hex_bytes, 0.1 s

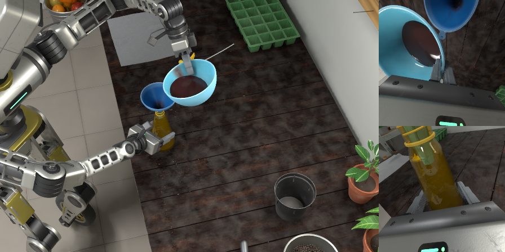R -95 1567 1187, 57 40 72, 79 0 -62, 74. L 2 1310 1230, 29 88 -37, 1 39 92, 7. Camera 1638, 0 79 61, 100 0 0

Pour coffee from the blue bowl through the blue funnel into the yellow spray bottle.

80080080080080080062684481080083D78E83AFFF
